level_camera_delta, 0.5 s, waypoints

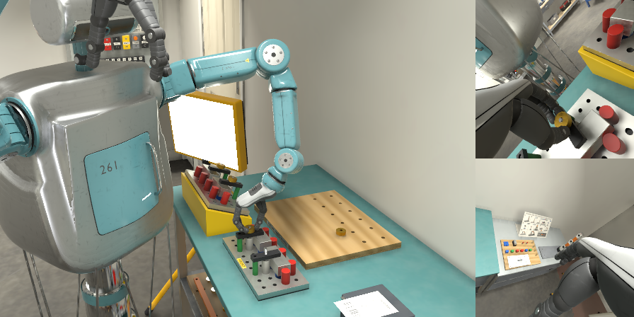R -140 107 596, 0 100 0, 84 0 -54, 96, tips 15 -12 123, 21 106 124, 4 106 125. L 25 675 1182, 0 100 -1, 98 0 18, 19, tips 18 -29 123, 23 -67 126, 6 -60 124. Base. Camera 767, -1 37 93, 100 2 0

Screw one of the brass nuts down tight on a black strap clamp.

R499500501500500500500 L499500500500506500485t496474490i498518494m500505498 B500500500
